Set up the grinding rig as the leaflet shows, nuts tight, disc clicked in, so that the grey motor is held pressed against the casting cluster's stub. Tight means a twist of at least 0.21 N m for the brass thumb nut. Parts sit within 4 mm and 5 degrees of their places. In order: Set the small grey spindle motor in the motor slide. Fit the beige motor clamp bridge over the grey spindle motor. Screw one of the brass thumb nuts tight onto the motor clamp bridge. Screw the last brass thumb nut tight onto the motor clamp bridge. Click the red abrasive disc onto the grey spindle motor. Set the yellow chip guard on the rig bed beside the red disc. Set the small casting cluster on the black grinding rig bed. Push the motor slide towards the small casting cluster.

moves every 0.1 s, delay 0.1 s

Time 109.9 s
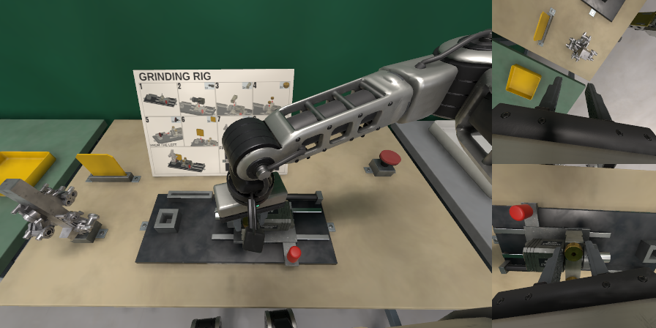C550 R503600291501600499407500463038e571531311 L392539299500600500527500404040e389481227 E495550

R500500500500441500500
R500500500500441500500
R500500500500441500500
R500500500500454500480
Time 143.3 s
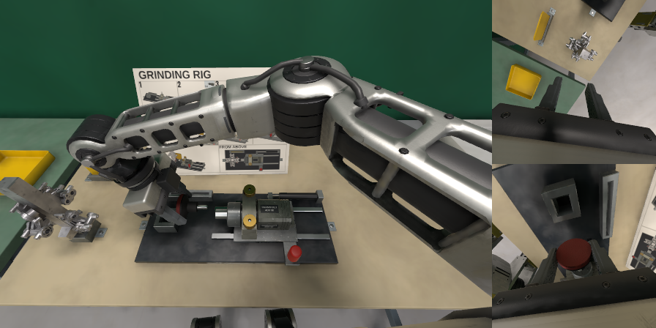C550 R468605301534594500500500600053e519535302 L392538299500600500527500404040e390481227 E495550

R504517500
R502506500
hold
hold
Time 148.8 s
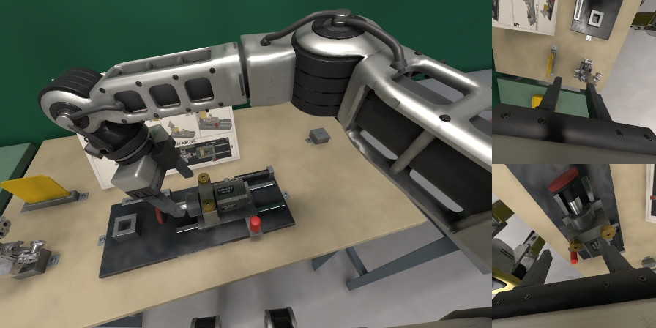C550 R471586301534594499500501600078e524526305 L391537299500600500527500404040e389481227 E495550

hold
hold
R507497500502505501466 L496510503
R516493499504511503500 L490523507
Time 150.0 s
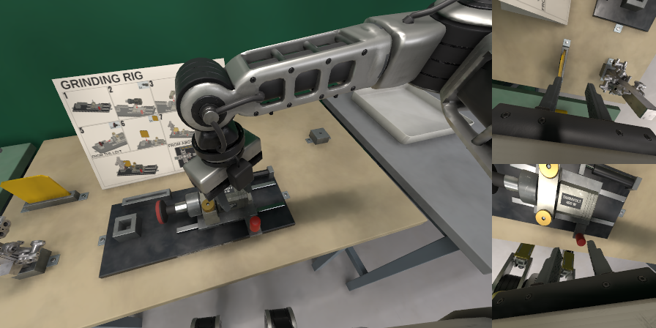C550 R497585298512599500572491568044e563523312 L376574312501600499527499404040e382496246 E495550

R515519494501524506500 L483538513
R507515495500515504500 L489525509501500501500
R503509497500508501500 L494512506
hold
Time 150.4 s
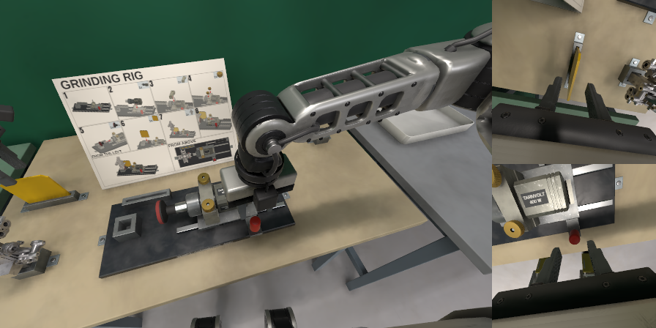C550 R506594295500600500596500529044e576528310 L367594318500600499527499404040e382505256 E495550

R500500500500500500500
hold
L500501499
L501508498
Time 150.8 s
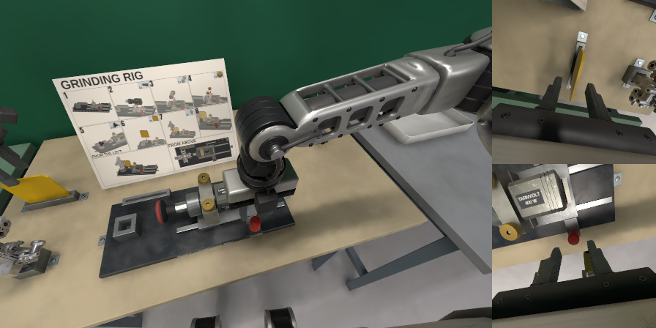C550 R507594295500600500596500526044e576529310 L367595319500600500527500404040e382506257 E495550

L501515497
L500519498
L500518499
L500515499
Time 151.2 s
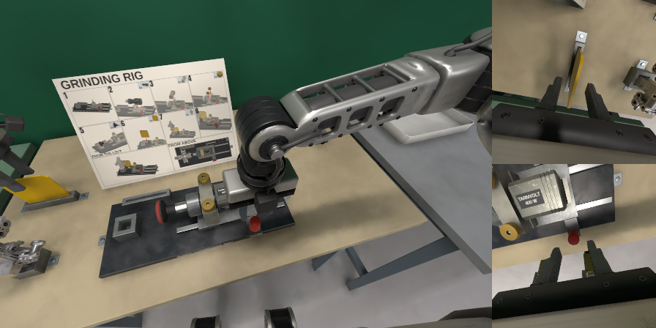C550 R506594295500600500596500526044e576529310 L367599318500600500527500404040e381508258 E495550

L501512500
L500507500
L500503500
hold
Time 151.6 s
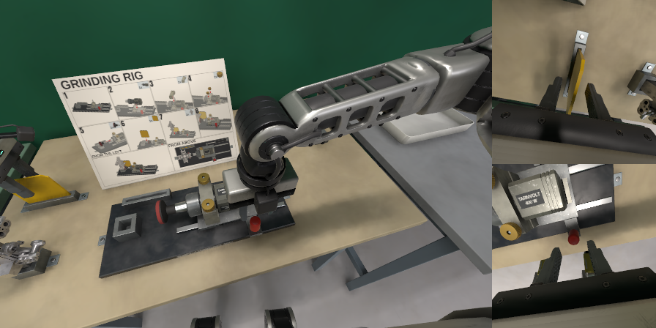C550 R506594295500600500596500527044e576529310 L367606317500600500527500404040e381510259 E495550

L500500500500500500460
hold
hold
hold
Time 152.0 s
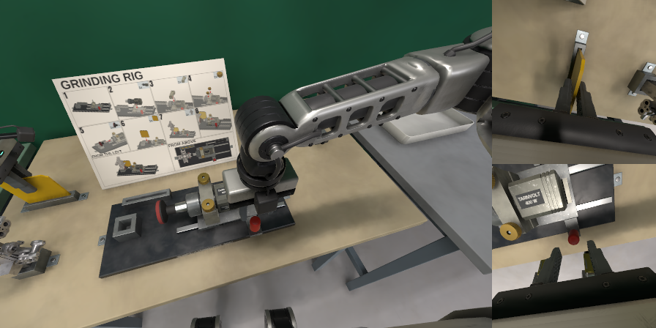C550 R506594295500600500596500527044e576529310 L367606317500600500527500404004e381510259 E495550

L500498500
L500489500
L500479500
L501476500
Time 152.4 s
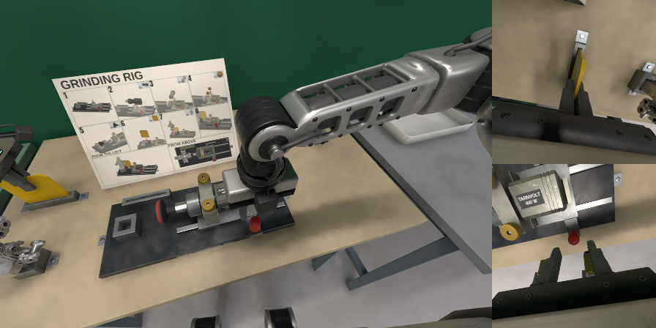C550 R506594295500600500596500527044e576529309 L367604317500600500527500404004e381510259 E495550

L500478500
L500486500
hold
hold
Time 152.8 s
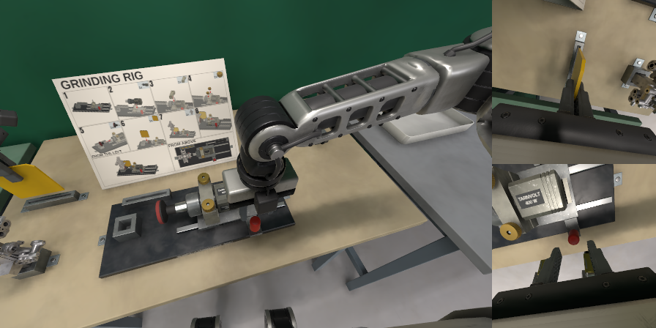C550 R506594295500600500596500527044e576529310 L367596318500600500527500404004e381506256 E495550

hold
L512494500
L526487500
L542483500
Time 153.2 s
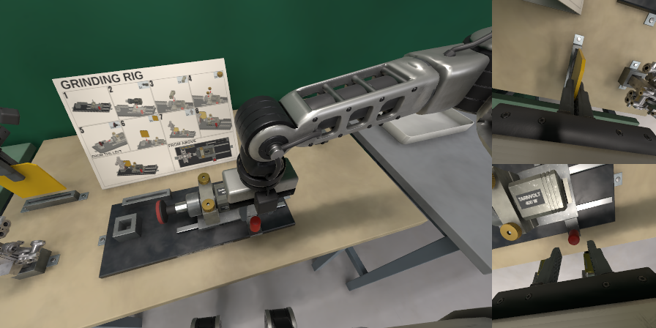C550 R507594295500600500596500527044e576529310 L369595317500600500527500404004e382505255 E495550

R500500500 L555483499
L563488499
L566495498
L567499498e514491515
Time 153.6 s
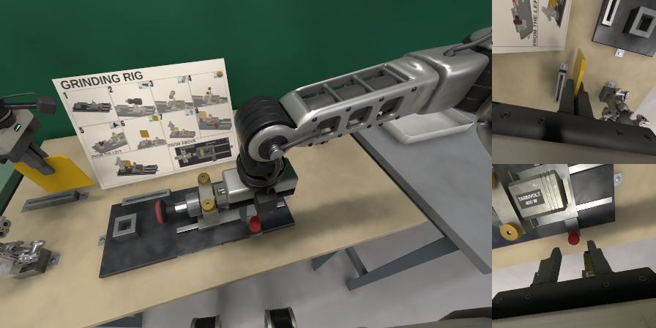C550 R506594295500600500596500527044e576529310 L395588317499600500527500404004e387495256 E495550

L567501499e507504516
L564507499e507510521
L559512499e511511526
L546514499e510511523
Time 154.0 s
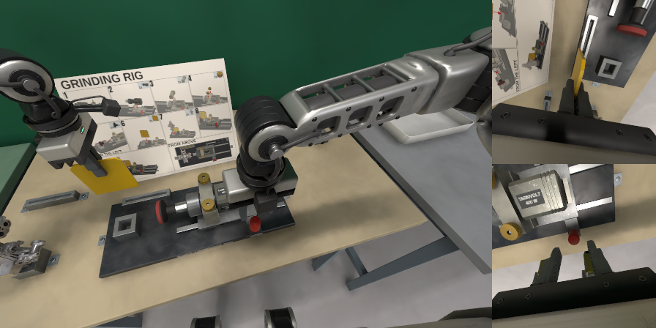C550 R506594295500600500596500527044e576529310 L424590317499600500527500404004e392494264 E495550

L530512500e507511517
L514507500e502508508
L504502500
hold
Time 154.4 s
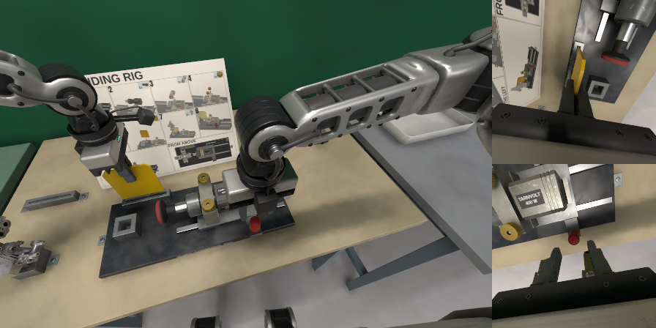C550 R506594295500600500596500527044e576529310 L435594316500600500527500404004e395498272 E495550

hold
L500505501
L499509501
L499510501
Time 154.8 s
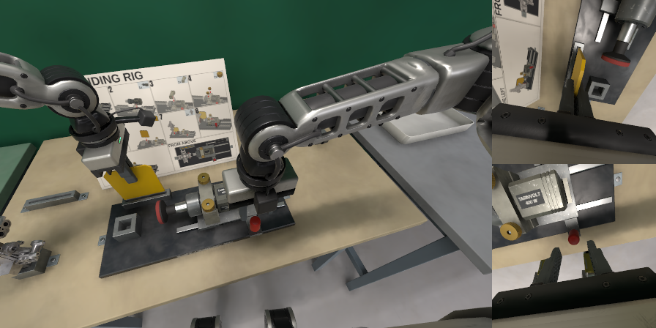C550 R506594295500600500596500527044e576529310 L435596317500600500527500404004e395499272 E495550

L499509501501500499500
L500510500
L500509500
L500508500
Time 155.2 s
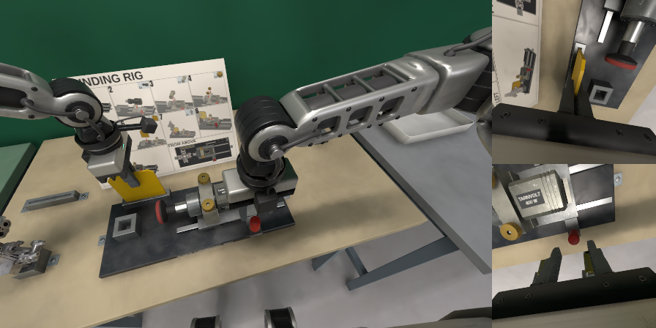C550 R506594295500600500596500527044e576529310 L435600317501600501527500404004e396501274 E495550

L500507500
L500504500
hold
hold
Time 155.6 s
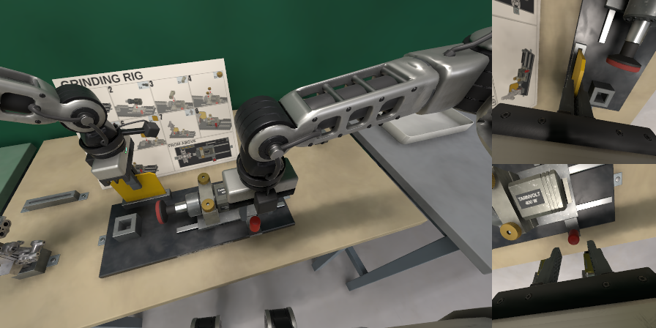C550 R506594295500600500596500527044e576529310 L435602317500600500527500404004e396502275 E495550

L500502500500500500526
hold
hold
hold
L500493500
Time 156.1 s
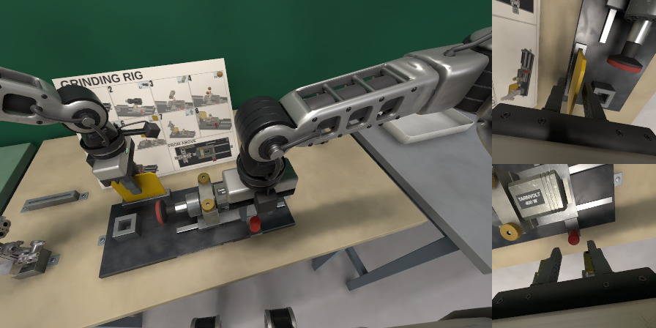C550 R506594295500600500596500527044e576529310 L435602317500600500527500404030e397502276 E495550

L500481500
L501464496500501500525
L503450491
L501442484
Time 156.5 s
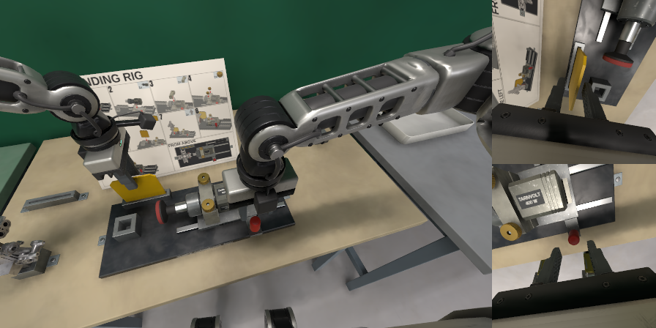C550 R506594295500600500596500527044e576529310 L435594316500600501527500404031e395498271 E495550

L496441476e484483459
L485449469
L470463466
L456477466
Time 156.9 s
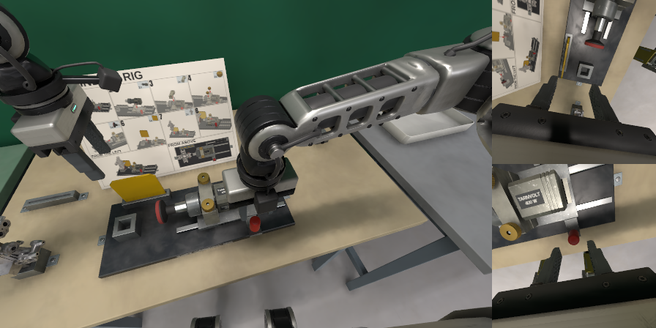C550 R506594295500600500596500527044e576529310 L434572308500600501526501403055e388491254 E495550

L445488467
L445496470
L452499474
L457499478
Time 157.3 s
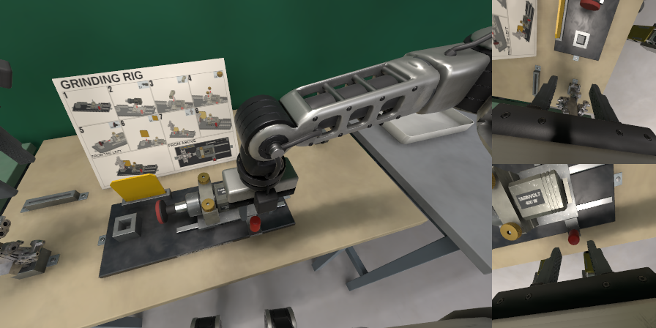C550 R506594295500600500596500527044e576528310 L411562292501600501526501404055e374508229 E495550

Re501500500 L464501482e497576492
L472505487e502543493
L476506488e502515486
L477504490e501505483
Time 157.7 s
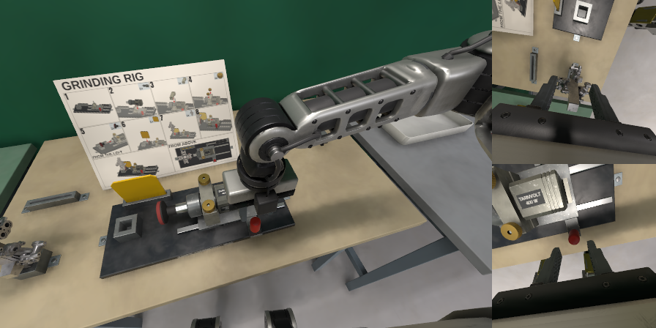C550 R506595295500600500596500526044e576529310 L396563285501600501526501403055e372539223 E495550

L477503491e502502485
L477505491e502503484
Re499497499 L477507491e503506486
L480507493e503507490
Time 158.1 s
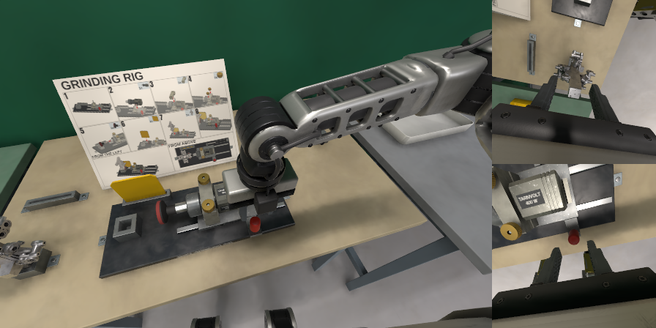C550 R506594295500600500596500527044e576529310 L386564280501600501526501403055e373541216 E495550

L489504496e501502494
hold
hold
hold
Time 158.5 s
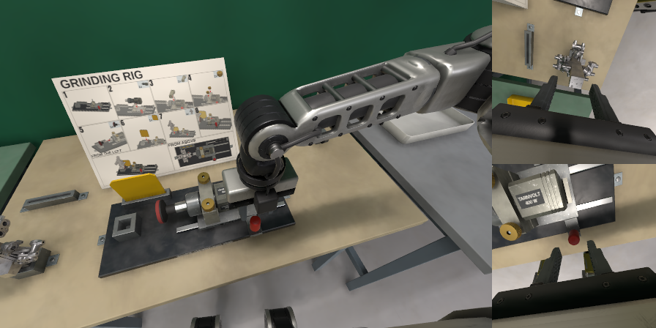C550 R506594295500600500596500527044e576528310 L381566278500600500526500403055e373541213 E495550

L500508499e502498494
L500516498
L501519497
L501518498500499500500
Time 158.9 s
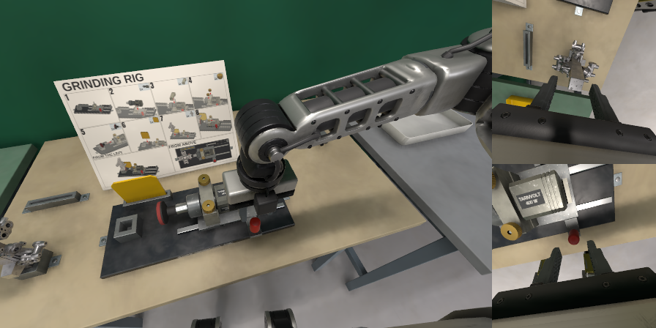C550 R506596295500600500596500527044e576529310 L381571278500600500526500403055e374543211 E495550

L500515499
L500512500
L500507500
hold
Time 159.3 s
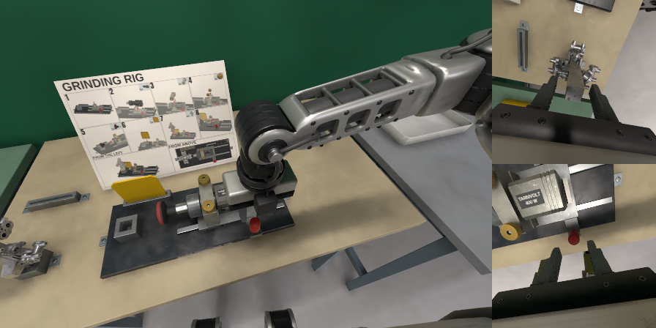C550 R506596295500600500596500527044e576529310 L381578277500600500527500404055e375546209 E495550

hold
L500500500500500500460
L500500500500500500460
L500500500500500500460
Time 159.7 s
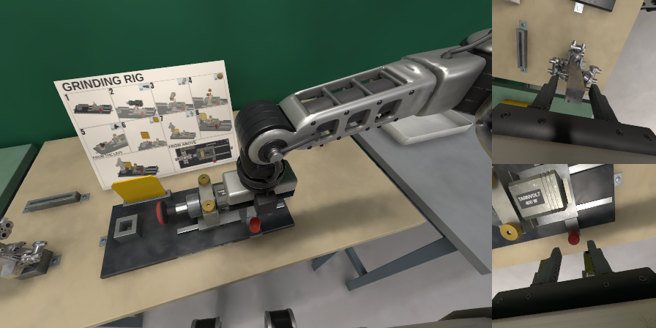C550 R506596295500600500596500527044e576529310 L381578277500600500527500404037e375546209 E495550

L500500500500500500477
L500499500
L500493500
L500485500
L500478500
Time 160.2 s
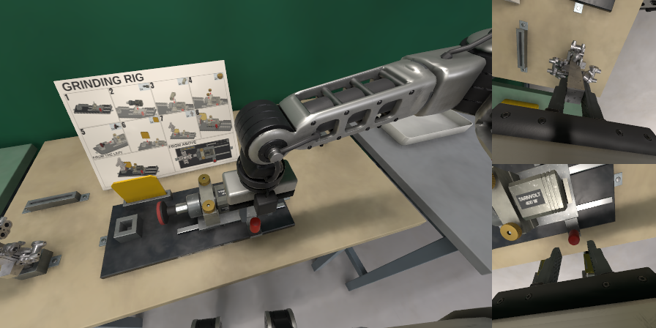C550 R506596295500600500596500527044e576529310 L381577277500600500527500404024e375546209 E495550

L500476500
L500477500
L500481501
L501489501
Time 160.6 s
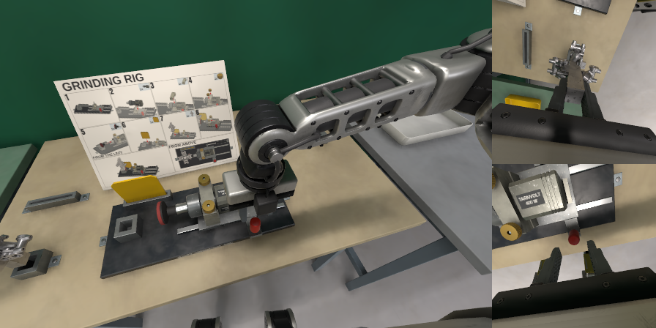C550 R506596295500600500596500527044e576529310 L381568277500600500527500404024e374543212 E495550

hold
hold
hold
L508498503500493500500
L518497506500483500500
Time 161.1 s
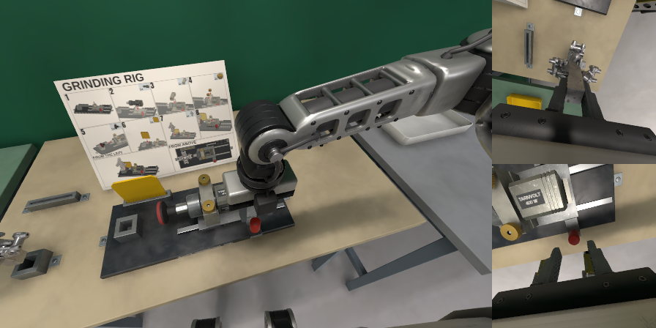C550 R506596295500600500596500527044e576529310 L381566277500600500527500404024e374543213 E495550

L531494511500472501500
L541492516500464500500
L546489518500459500500
L548487518500456500500
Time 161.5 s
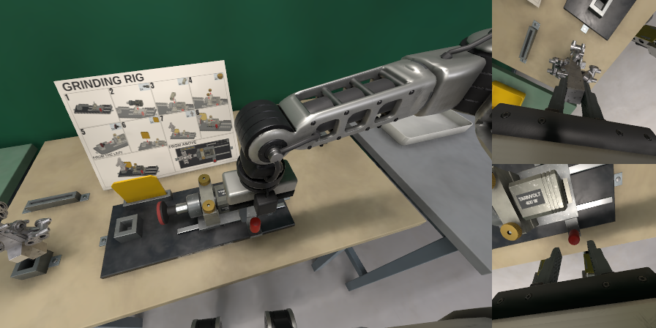C550 R506596295500600500596500527044e576529310 L391565281500600500556500417024e372536218 E495550

L549486518501454500500
L550487519501453500500e506458538
L548494518500456500500e510462540
L544503517500460500500e513468538
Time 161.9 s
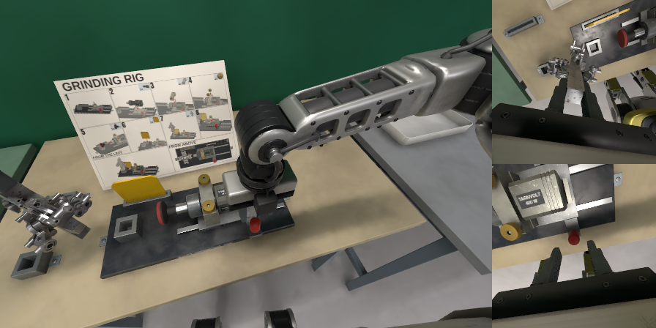C550 R506596295500600500596500527044e576529310 L412561289500600500595500470024e372518233 E495550

L533507512500470500500
L521508507500481500500
L510504504501490500500
hold
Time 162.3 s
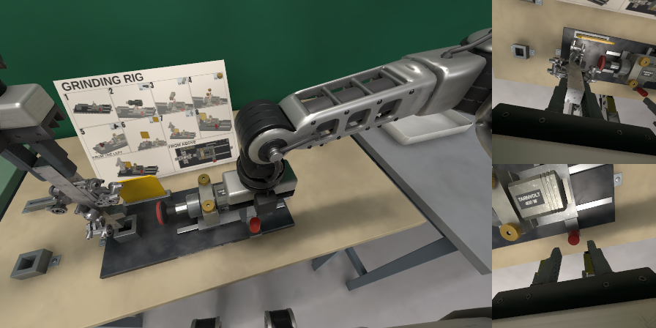C550 R506596295500600500596500527044e576529310 L429562295500600500598500521024e377508246 E495550

hold
L500498500
hold
L500501500
L500505500499500499500
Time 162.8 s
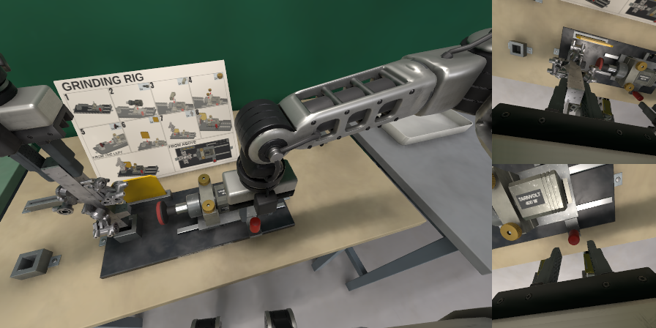C550 R506595295500600500596500527044e576529310 L430564296500600501596500527024e378507247 E495550

L500509500
L500510500
L501511499
L501514500
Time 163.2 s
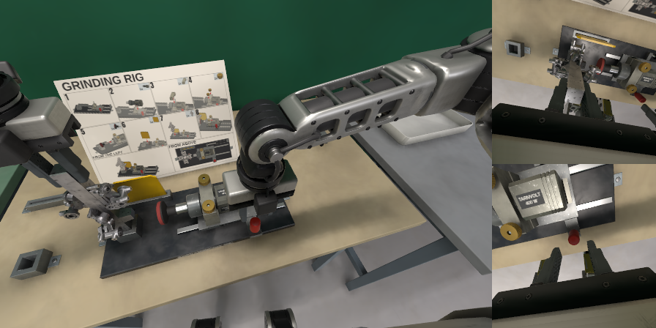C550 R506596295500600500596500527044e576529310 L430568296500600500596500527024e377508247 E495550

L501514500
L500510500e502497502
L500506500
hold
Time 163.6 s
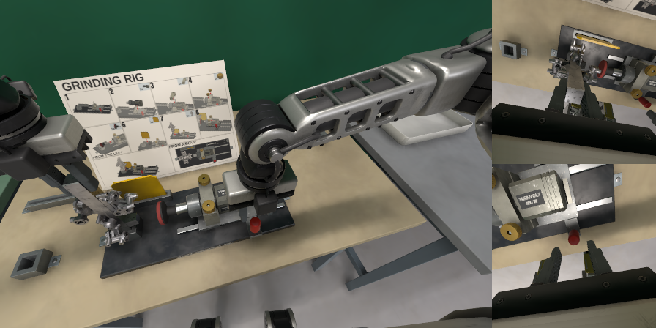C550 R506596295500600500596500527044e576529310 L430574296500600500596500527024e377509248 E495550

hold
hold
R500511500 L500502500500500500526
R500522500 L500499500
R500525500 L500489500
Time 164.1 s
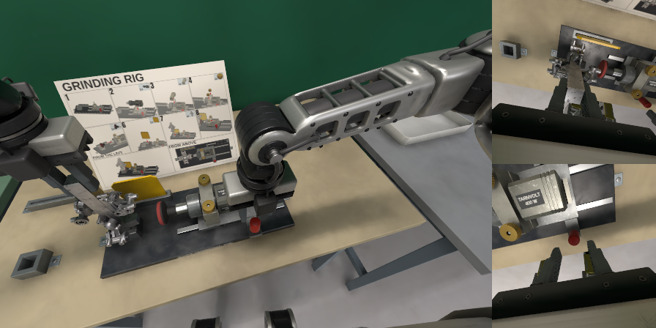C550 R506598295500600500596500527044e576530310 L430575296500600500596500527024e378509248 E495550

R499523500 L499476500
R500521500 L492471497
R500518500500499500468 L481472494
R500511500 L463480490
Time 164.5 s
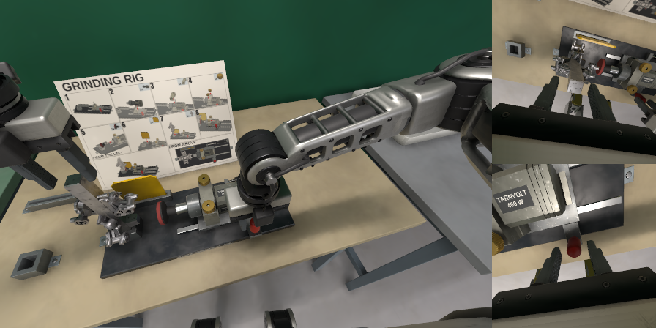C550 R506608295500600500596500527044e575536310 L429566296500600500596500527050e377507245 E495550

L448487486
R500501500 L441490484
L443491484
L455494487
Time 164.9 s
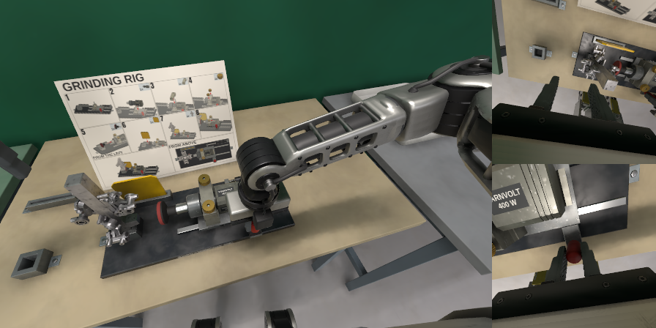C550 R506611295500600500596500527024e575538310 L409559291501600500596499527050e372520230 E495550

L469496491
L484497496
L494499499
hold
